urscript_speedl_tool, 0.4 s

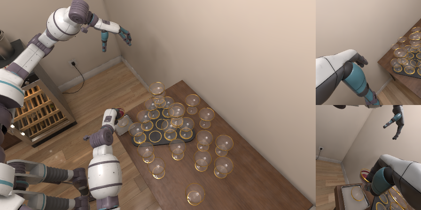R -354 1001 628, 6 90 43, 10 -43 90, 0, tips 20 44 152, 27 63 154, 7 66 153. L -306 717 926, 0 100 0, -96 0 -29, 119, tips 21 13 152, 30 -130 154, 6 -130 154. Camera 1123, -9 81 58, 99 11 0

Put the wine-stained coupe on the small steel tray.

speedl(in_tool([-0.013, -0.006, -0.002, 0.00, 0.00, 0.00]), a=5) # right
rq_move(255) # right
set_thumb([0.000, 0.000, 0.000]) # right
set_index([0.000, 0.000, 0.000]) # right
set_middle([0.000, 0.000, 0.000]) # right
speedl(in_tool([0.000, 0.000, 0.000, 0.00, 0.00, 0.00]), a=5) # left
rq_move(0) # left
set_thumb([0.000, 0.000, 0.000]) # left
set_index([0.000, 0.000, 0.000]) # left
set_middle([0.000, 0.000, 0.000]) # left
